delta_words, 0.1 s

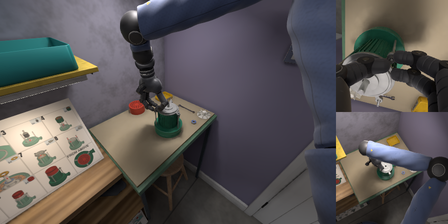R -62 374 533, 12 99 3, -85 9 52, 1, tips 0 -14 159, 15 11 160, -15 9 159. Base. Head -8 36. Camera 534, 0 59 80, 100 0 0

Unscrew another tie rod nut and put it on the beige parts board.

R left 3 away 2 tipnear 3 ccw 24 close 1t500507496i500494497m500497498 B500500500 E500500
